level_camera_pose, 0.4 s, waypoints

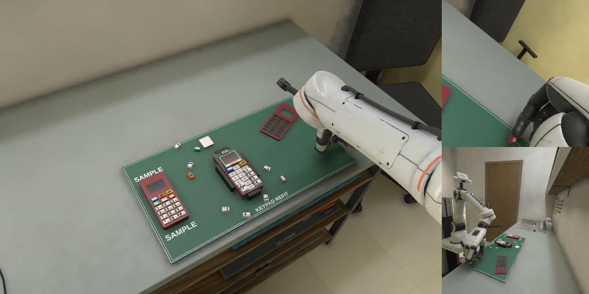R 312 662 560, 5 100 4, 82 -7 57, 0, tips 24 51 155, 26 82 157, 9 62 96, -14 59 85, -30 57 77. Base. Camera 688, 3 77 63, 100 -5 0
R578665390505600504582493557000t500500500i500500500m500500500r500500500l500500500 B500500500

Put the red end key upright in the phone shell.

R563658384506600504584493553000t501504498i500497498l500500501
